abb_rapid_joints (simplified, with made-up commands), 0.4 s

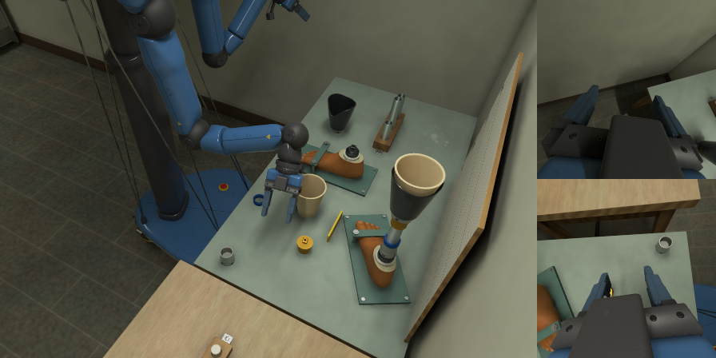R joints 11 3 109 -41 -107 76, 413 -424 152, -12 -62 -78, -98 20 -1, 60. L joints 45 -4 141 0 -93 0, 372 506 288, 50 50 -71, 71 -71 0, 94. Torso joints 637. Base. Camera 491 -1100 1044, -10 67 -74, 99 15 0
T_ROB_R: MoveAbsJ [11.1,3.4,108.6,-41.3,-107.0,76.3], v10, fine, tool0;
T_ROB_R: g_MoveTo 59.8;
T_ROB_L: MoveAbsJ [44.9,-3.7,141.5,0.0,-92.9,0.1], v10, fine, tool0;
T_ROB_L: g_MoveTo 94.0;
Set_torso [636.8];
Set_base [0.0,0.0,0.0];

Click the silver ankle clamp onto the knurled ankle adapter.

T_ROB_R: MoveAbsJ [19.9,-5.9,111.5,-42.9,-102.1,80.0], v300, fine, tool0;
Set_base [0.1,-0.1,0.0];
